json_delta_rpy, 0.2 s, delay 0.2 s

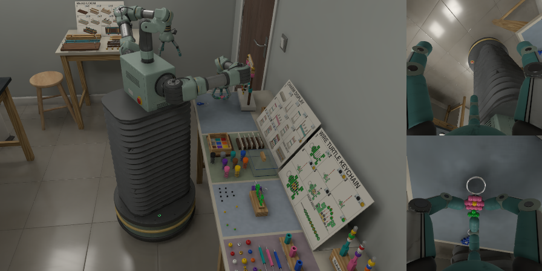R 496 -39 827, 2 -1 -100, -67 -74 -1, 33, tips 0 -26 132, 22 13 132, -20 12 131. L 328 318 1036, 0 0 -100, 76 -65 0, 142, tips 0 82 146, 71 -41 147, -71 -41 147. Base. Camera -670 -1365 1867, 49 63 -61, 80 -60 3

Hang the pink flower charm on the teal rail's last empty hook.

{"right": {"position": {"x": 0.3, "y": -3.0, "z": 20.6}, "rotation": {"roll": -4.0, "pitch": -6.5, "yaw": -2.2}, "grip": 0.13}}
